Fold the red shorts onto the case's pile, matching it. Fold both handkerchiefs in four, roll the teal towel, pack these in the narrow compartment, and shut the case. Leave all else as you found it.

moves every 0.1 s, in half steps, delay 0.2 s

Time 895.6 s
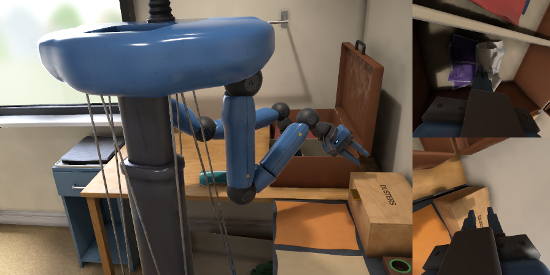C523 R622641519578562488561421490029e517653501 L584672581533594494593466485003e488620562

L488504502501500507500
L487504503501500507500
L487506503501500507500
L487506500501500507500
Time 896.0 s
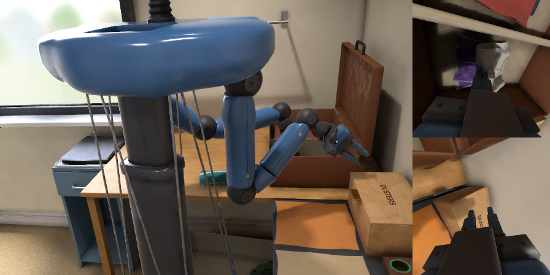C523 R622641519578562488561421490029e517653501 L582673582528596495595472486003e489619562

L488504502502500506500
L488506502502500506500
L488506502501500507500
L490504500501500507500
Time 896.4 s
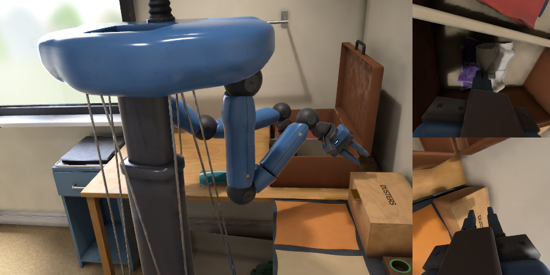C523 R622641519578562488561421490029e517653501 L579675582523597496596477485003e489619562

hold
hold
hold
L498500501501500502510
L496500501500500503511
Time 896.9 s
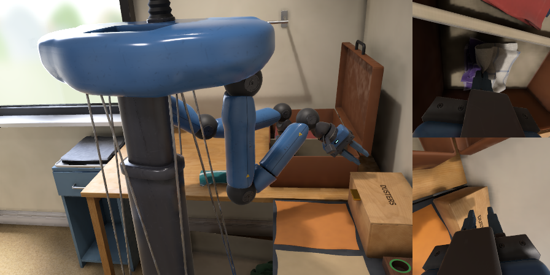C523 R622641519578562488561421490029e517653501 L578675582520598496597479485003e489619562

L496500501501500504500
L496500501501500504515
L494500499501502504500
L496500501501502504507
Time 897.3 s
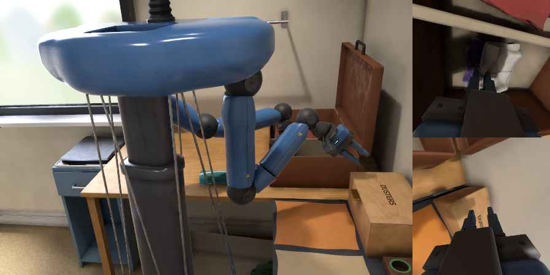C523 R622641519578562488561421490029e517653501 L577675583518598497597482485021e490618562

L496500501501500504500
L494498499501500504500
L494486499
L496474501499500498500
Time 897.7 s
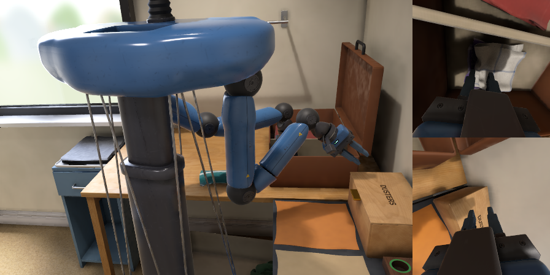C523 R622641519578562488561421490029e517653501 L576676583514599498598486484028e491617562

L494470502
L493470501500500497500
L494468499499500496500
L494468499499500496500
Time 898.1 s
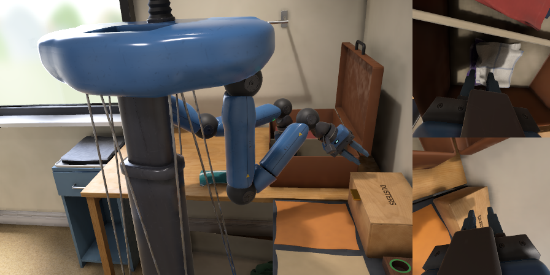C523 R622641519578562488561421490029e517653501 L575669583516599497597484484028e489619562

L497464503501500494500
L498460501498500491500
L498458501497500490500
L498458501498500488500
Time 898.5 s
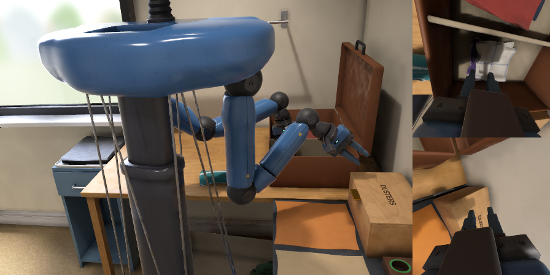C523 R622641519578562488561421490029e517653501 L574661583521598497596479484028e487621562

L500458503498500488500
L498458504498500488500
L498458504498500488500
L498460501498500491500
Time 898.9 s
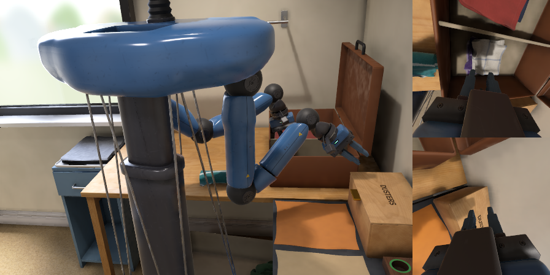C523 R622641519578562488561421490029e517653501 L574652584529595495594470485028e485623563

L500476500499500496500
L500492500
hold
hold
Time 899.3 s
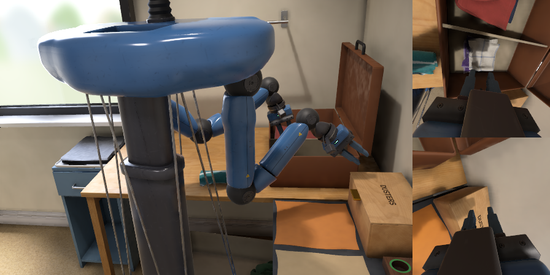C523 R622641519578562488561421490029e517653501 L574647584534594495593466485028e485623563

hold
R500494500 L500494500
R500484500e500488500 L500484500e500488500
R500472500e499472498 L500472500e497474500
R499464498e497460500 L499462498e497464500
R499456498e500458500 L499456498e500460500
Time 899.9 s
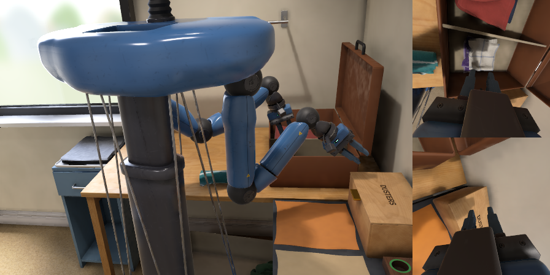C523 R622639520578561488561421490029e518650501 L574644584534594495593466485028e485620564

R500446500e508458504 L500448500e503456500
R500448500e508460504 L500448500e501456502
R500456500e503460500 L500456500e500460500
R500460500e500460500 L500460500e500460500
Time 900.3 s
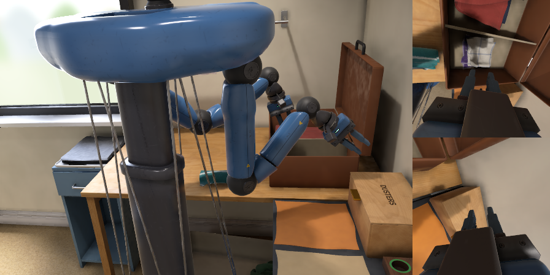C523 R622628519578561488561421490029e519641501 L574634584534594495593466485028e485611564

R500462500e497460500 L500462500e498462501
R500462500e499460498 L500460500e500462500
R500462500e497460500 L500462500e497462500
R500460500e499460498 L500460500e497460500
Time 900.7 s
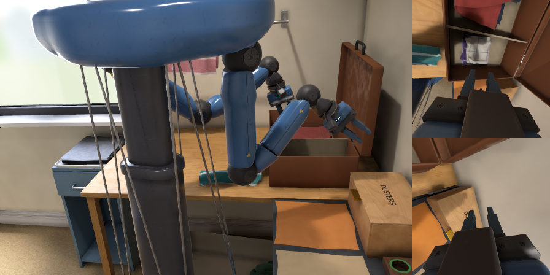C523 R622619519578562488561421490029e519632501 L574625584534594495593466485028e485602564

R498458501e499460498 L499458498e500460500
R498458501e500460500 L500458500e500460500
R500462500e497460500 L500462500e497462500
R499460498e499460498 L500460500e498462501
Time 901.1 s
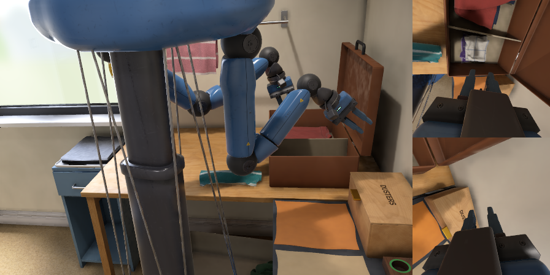C523 R622610520578562488561421490029e519623501 L574616584534594495593466485028e485593564

R499460498e500460500 L500460500e500462500
R500460500e500460500 L500460500e500462500
R500460500e500460500 L500460500e497462500
R500462500e499460498 L499462498e497462500
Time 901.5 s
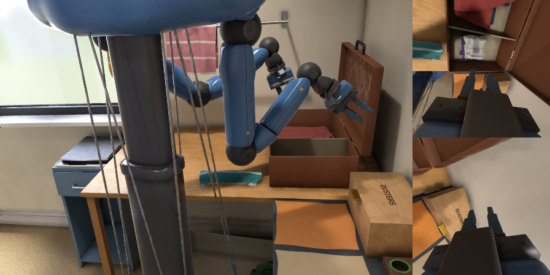C523 R622601519578562488561421490029e519614501 L574607584534594495593466485028e485584564

R500462500e496460498 L499462498e497462500
R500468500e492458496 L500468500e497464500
R500478500e492468496 L500478500e496472498
R499490498e496484498 L500490500e497488500
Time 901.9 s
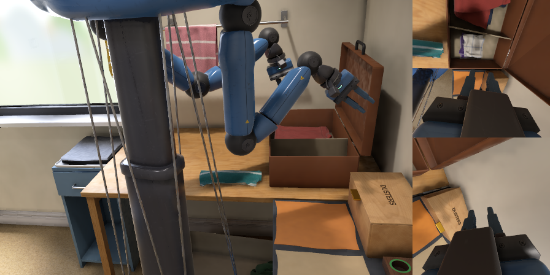C523 R622593520578561488561421490029e518605501 L574598584534594495593466485028e485575564

hold
R500498500
hold
hold
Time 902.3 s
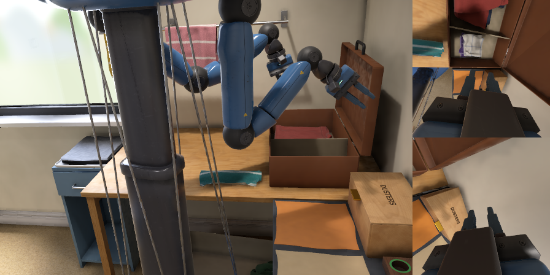C523 R622591519578562488561421490029e517603501 L574597584533594495593466485028e485574563

R489512515499494506503 L464506517502500499503
R479524531499488511504 L429514533502498496505
R473528536500484513500 L414518540
R471528537500484513500 L414518540502500499507
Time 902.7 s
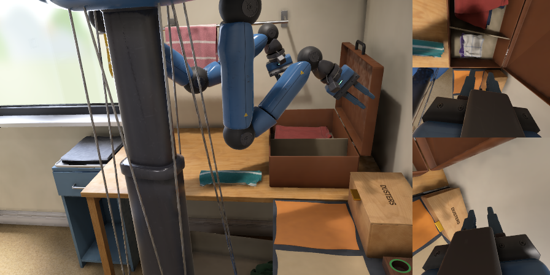C523 R621593522576564491563423492030e517603500 L569598586534594495593466485028e479579564

R474530535500484513500 L415518539503500500500
R477530535500484513504 L420518538504498499500
R477532535500484513500 L421520537503498497500
R476532533500484513500 L418520536502498499503
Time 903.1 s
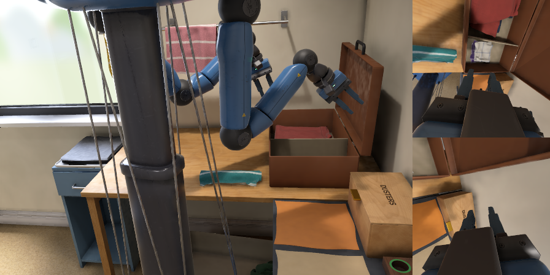C523 R614600529571571499571429500037e514603499 L550602595536593497592464485035e466588565

R474528535500484513500 L417518538503498500500
R474526535500486513503 L418518536
R471528534500484513500 L417520535503500500500
R468528534500482513503 L415520532506500501500
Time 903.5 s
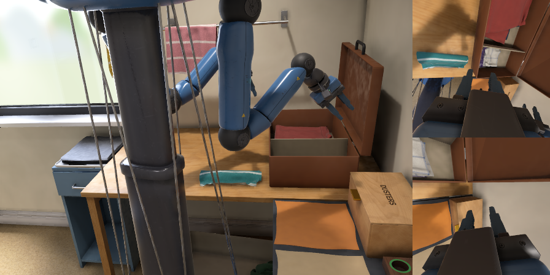C523 R609607537563577507577437509040e514603498 L532606603537593500592463486038e453594565

R466526534500482510500 L414520527505498503500
R463524533499480508503 L413520523505498506503
R462522532498478510500 L410522520506498508500
R460522533498478510500 L408522517506498508500
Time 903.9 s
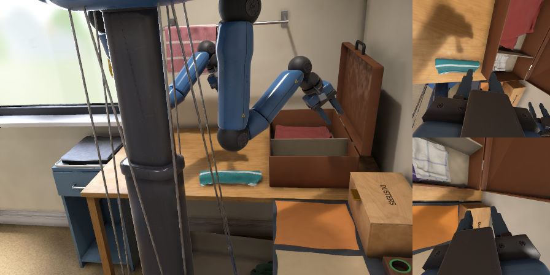C523 R602613545555582515580443520046e512602495 L513611610536593503592465485038e441599561

R457522533498478507500 L409522516506498508500
R456522534498478507505 L409522516508498509500
R457522533498478507500 L406522515508498509500
R457522533498478507503 L406522515508498509500
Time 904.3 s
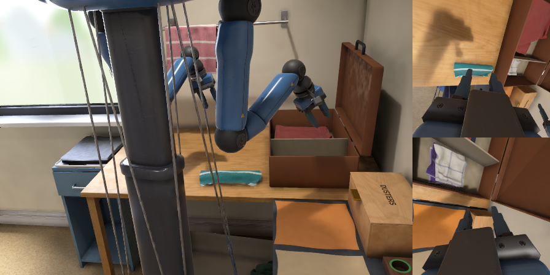C523 R592618552547586521579449535051e510602492 L493616613531595508594470485041e431602554

R456522534498478507500 L408522514508498509500
R457522533498478507503 L411522514508498509500
R456522531498478507500 L409522513508498509500
R456522531496478508503 L410522510505498509500
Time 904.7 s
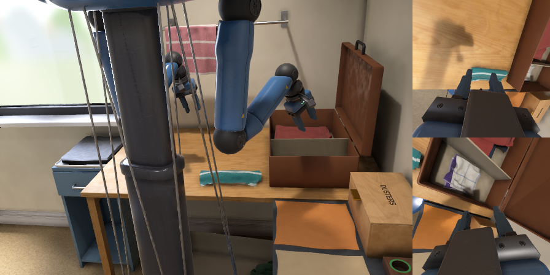C523 R583623559538588527574453548057e510602490 L472620616525596514596477484041e423603546

R456520531497478505500 L411522506505500509500
R455520530497478505503 L414524503505500509500
R454522525497480505500 L416522499503498510500
R454522523497482503503 L418522498502498512500
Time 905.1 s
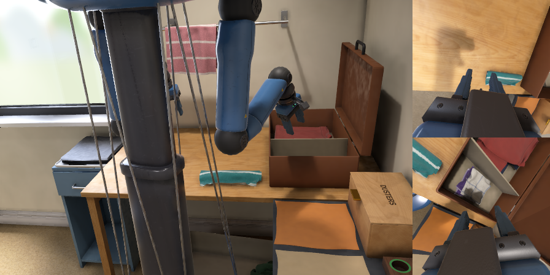C523 R573628566529591530567458561063e511601488 L452626618519597518597484484041e420603538

R451522520496482501500 L418522498503500510500
R450522518494482499503 L417522496502500509500
R450522518494482499500 L415522495500500510500
R452522517494482499504 L417522496502500512500
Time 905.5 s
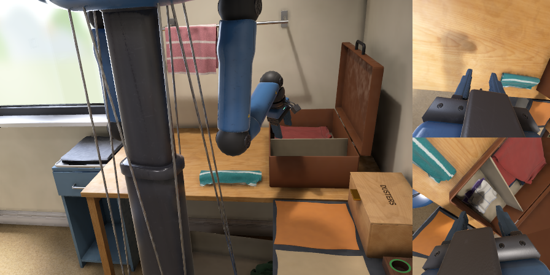C523 R562633571524592530558461572069e513601485 L434631617512597519598491484041e421603531

R453522518494484499500 L418522495502500512500
R451522520494484499503 L424520496502500509500
R450522518494482499500 L452512498
R452522517494482499503 L484504500500500503500
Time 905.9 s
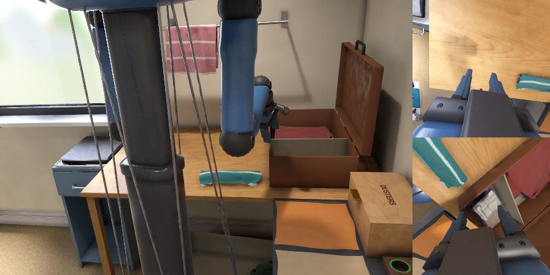C523 R551638575521593529548464580076e516601484 L415635616506598520599498484041e423602529

R452522517494484499500
R452522517494484499503
R453524516494484502500
R455528514493484504500
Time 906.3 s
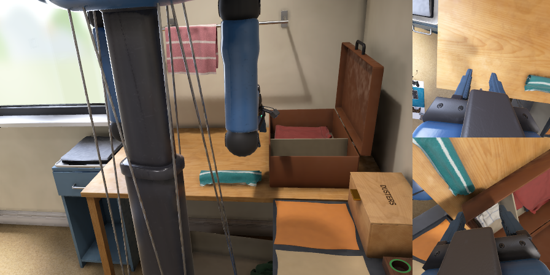C523 R539644579518595527535468588082e520602485 L412637616504598520599499484041e424602529

R456530513493486504500
R458532512491488505500
R461536509489490506500
R461538506489492506500
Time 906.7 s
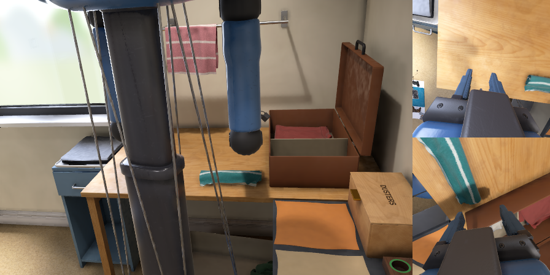C523 R530650582514596524527474593082e522602489 L412637616504598520599499484041e424602529

R461538506489492506500
R461540506488492507500
R461540506488492507500
R463540505488492507500
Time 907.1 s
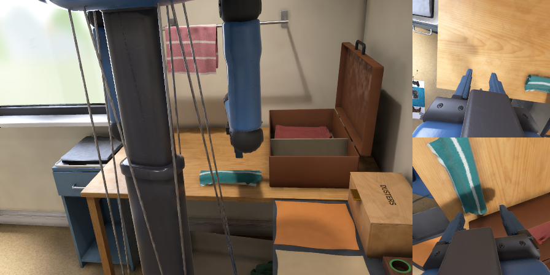C523 R521659584507599515521484596082e522603495 L412637616504598520599499484041e424602529

R464538507489492506500
R465536505489492506500
R478520502
R493506501
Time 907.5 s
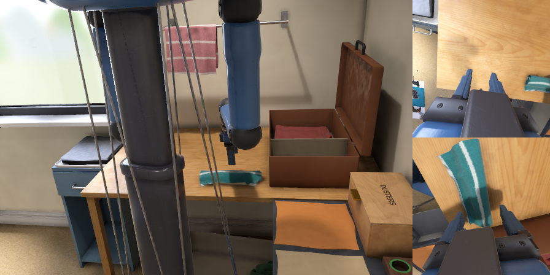C523 R514667585503600507516492598082e522603502 L412637616504598520599499484041e424602529

R500500500
hold
R500500500
R498514501498500501500
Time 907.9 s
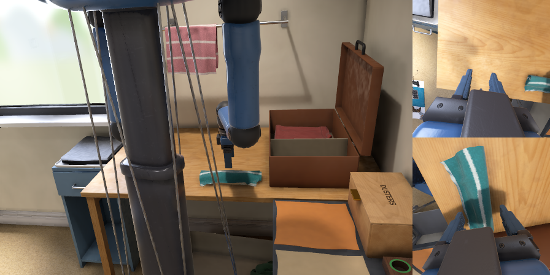C523 R512669585502600505515494599082e522603503 L412637616504598520599499484041e424602529

R498528501496500501500
R497534500494500502500
R497532500
R498532501496502501500
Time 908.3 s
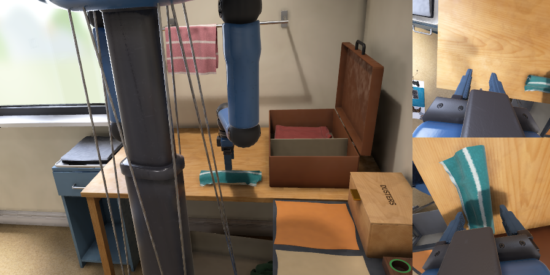C523 R511673585501600503515497599082e521603505 L412637616504598520599499484041e424602529

R497532500496502501500
R497528500
R500522500
R500520500
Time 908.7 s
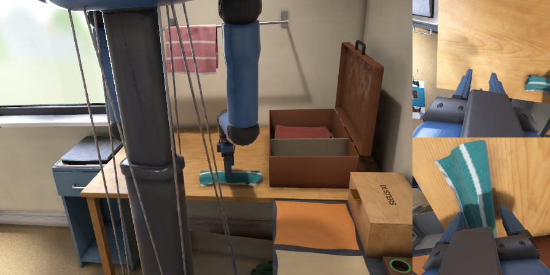C523 R511681585500600500516500599082e521603508 L412637616504598520599499484041e424602529

R500520500
R500520500
R500518497
R500510500
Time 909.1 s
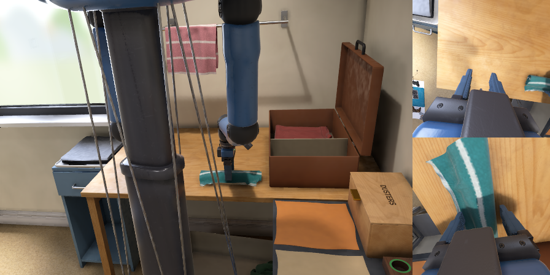C523 R511685585500600500516500599082e521603509 L412637616504598520599499484041e424602529

R500502500
hold
R500500500498500501493
R500500500
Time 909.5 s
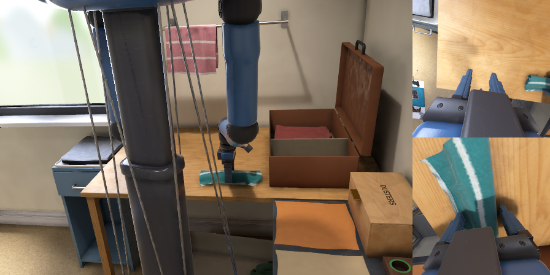C523 R511687585500600500516500599082e521603510 L412637616504598520599499484041e424602529

hold
hold
R500500500500500500493
hold
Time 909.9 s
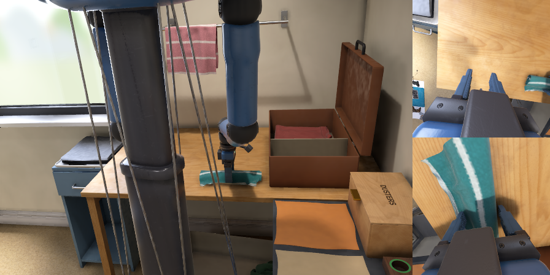C523 R511687585499600500516500599075e521603510 L412637616504598520599499484041e424602529

R500498500500500500493
hold
hold
hold
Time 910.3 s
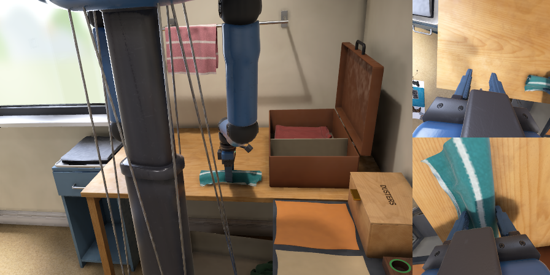C523 R511687585499600500516500599061e521603510 L412637616504598520599499484041e424602529

R500500500500500500492
hold
hold
hold
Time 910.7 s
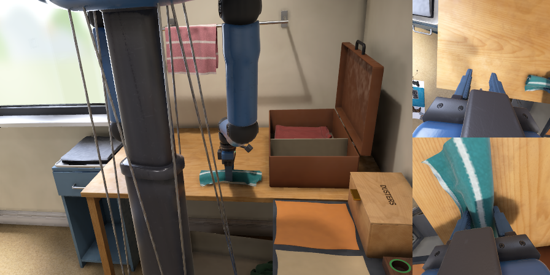C523 R511687585499600500516500599053e521603510 L412637616504598520599499484041e424602529

R500500500500500500494
hold
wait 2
R499500498500500500492
hold
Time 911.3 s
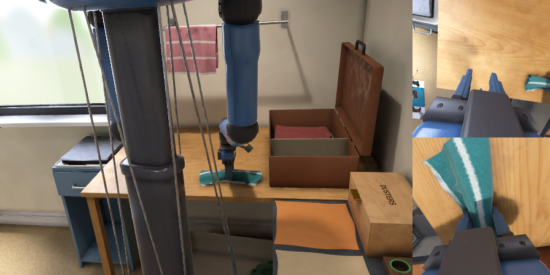C523 R511687585499600500516500599047e521603510 L412637616504598520599499484041e424602529

hold
hold
R500498500500500500493
hold
hold
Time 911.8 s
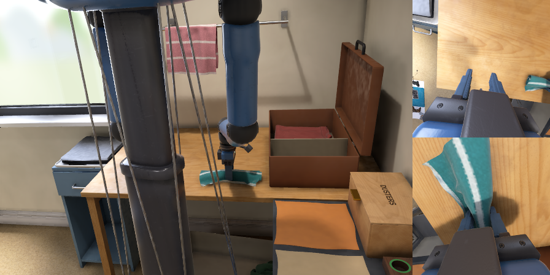C523 R511687585499600500516500599033e521603510 L412637616504598520599499484041e424602529

hold
R500500500500500500493
hold
hold
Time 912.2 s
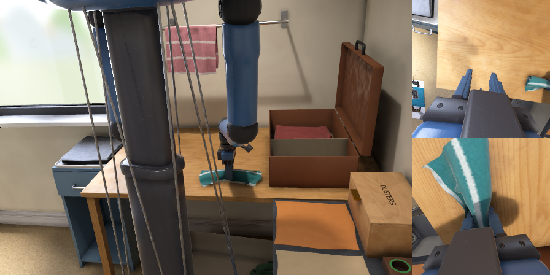C523 R511687585499600500516500599025e521603510 L412637616504598520599499484041e424602529

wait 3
R500500500502498499497
R501500502502498499508
hold
R500500500500500500497
hold
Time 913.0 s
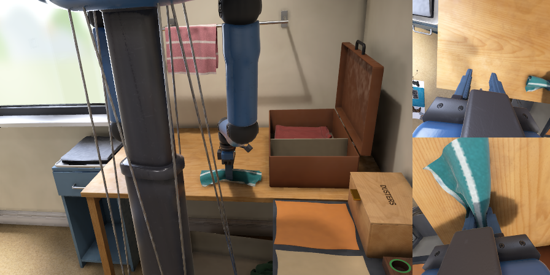C523 R511687585500600500515500599023e521603510 L412637616504598520599499484041e424602529

hold
R500500500500500500497
hold
hold
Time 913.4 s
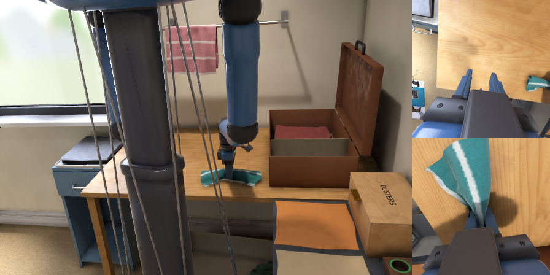C523 R511687585500600500515500599018e521603510 L412637616504598520599499484041e424602529

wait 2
R500498500
R502494499
R500494497
R499494498499502498500
R500486500502502499500
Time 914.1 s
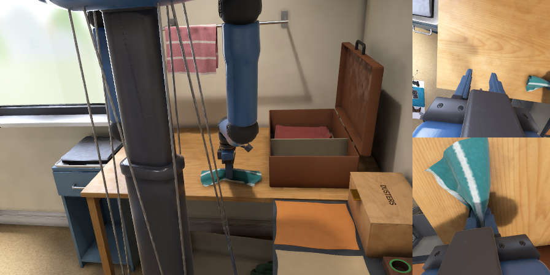C523 R511686585500600500515500599018e521603509 L412637616504598520599499484041e424602529

R501476502504500499500
R500474500504500499497
R498474501504500499496
R500472503504500499508
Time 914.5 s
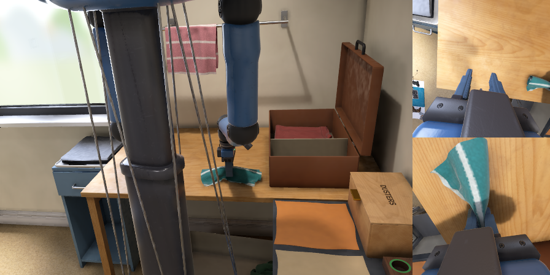C523 R511683585501600502516498599018e521603507 L412637616504598520599499484041e424602529

R501472502504500499500
R501474502504500499497
R501476502504500499500
R500484500
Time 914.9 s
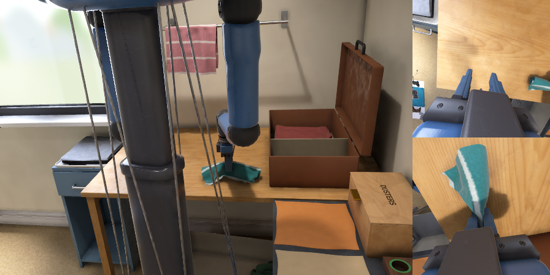C523 R511677586501600505516494599015e521603504 L412637616504598520599499484041e424602529

R500494500500500500497
R500500500
R500500500500500500497
hold
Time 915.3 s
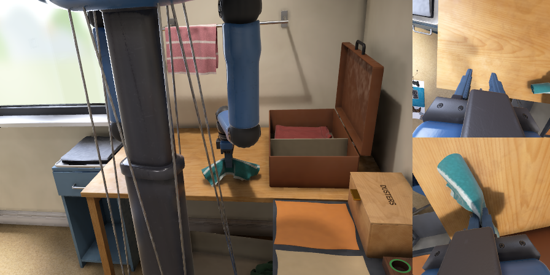C523 R511674586502600507516493598009e522603504 L412637616504598520599499484041e424602529

hold
hold
hold
hold
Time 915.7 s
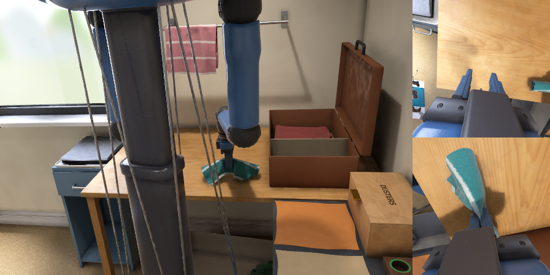C523 R511674586502600507516493598008e522603504 L412637616504598520599499484041e424602529

hold
hold
hold
hold
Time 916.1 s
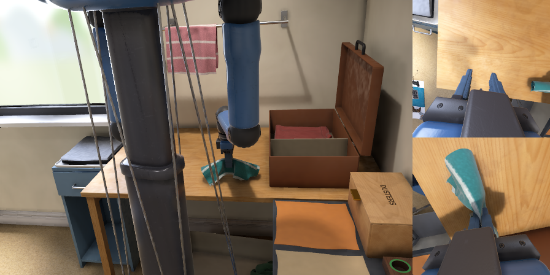C523 R511674586502600507516493598008e522603504 L412637616504598520599499484041e424602529

hold
hold
R500500500
hold
